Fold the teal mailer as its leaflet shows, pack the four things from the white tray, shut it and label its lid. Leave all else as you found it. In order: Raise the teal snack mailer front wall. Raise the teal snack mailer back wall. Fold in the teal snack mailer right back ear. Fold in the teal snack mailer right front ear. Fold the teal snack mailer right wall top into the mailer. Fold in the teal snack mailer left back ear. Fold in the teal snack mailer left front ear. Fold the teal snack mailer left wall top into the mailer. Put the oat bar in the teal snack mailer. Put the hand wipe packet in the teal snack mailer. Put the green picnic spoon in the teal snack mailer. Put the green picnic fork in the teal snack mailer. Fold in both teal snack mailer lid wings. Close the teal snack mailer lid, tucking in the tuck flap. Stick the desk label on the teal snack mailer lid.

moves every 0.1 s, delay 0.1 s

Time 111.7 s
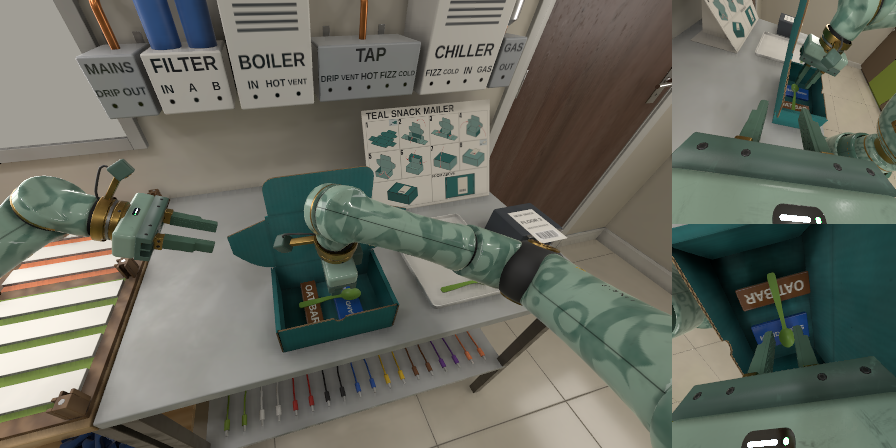C542 R501609329496599516476484596026e572574311 L447585334587545521525497403044e381566252 E486542

R551487506497500500500e545491493
R561498509497500500500e552497485
R562501509497501499500e551498480
R562500509497501499500e548497477
R562500510497500499500
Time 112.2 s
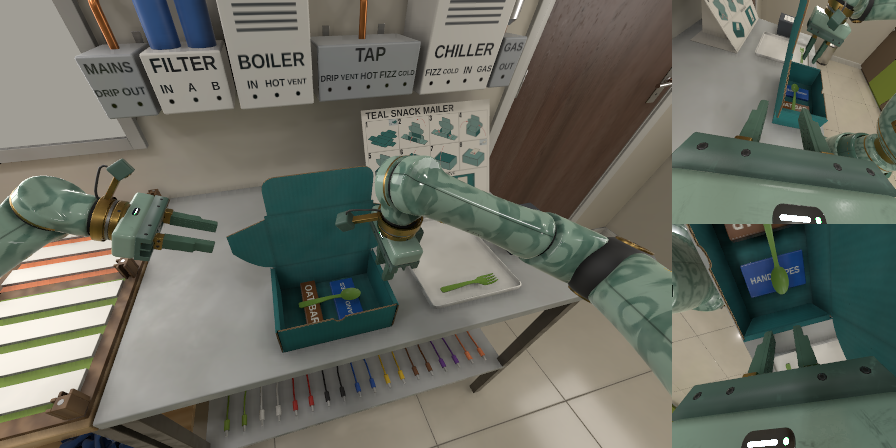C542 R530606333497599511476488596026e597572303 L447585334587545521525497403044e381566252 E486542

R562502510497500499500
R562504510497500499500
R558508510497500499500
R557513511497501499500e525498475
R554518511497501499500e518502478
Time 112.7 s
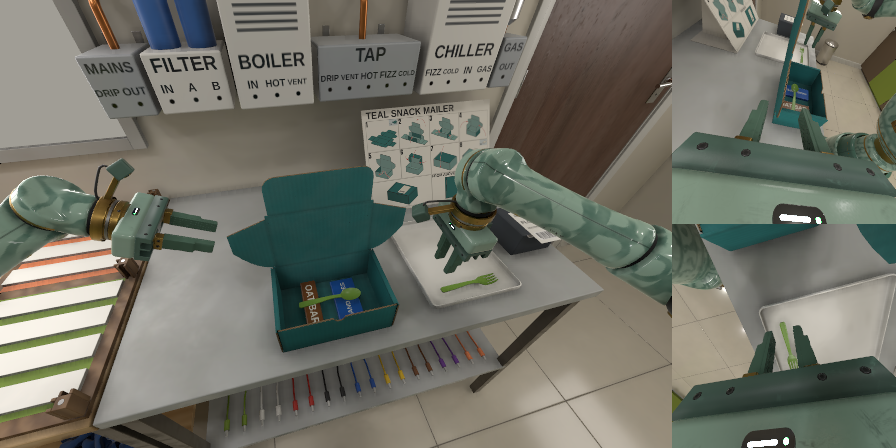C542 R561609339498600506476494597026e615568289 L447585334587545521525496403044e381566252 E486542

R550522511497500499500
R537526509498500499500
R523527505499500499500
R511518502
R503506500500500499500
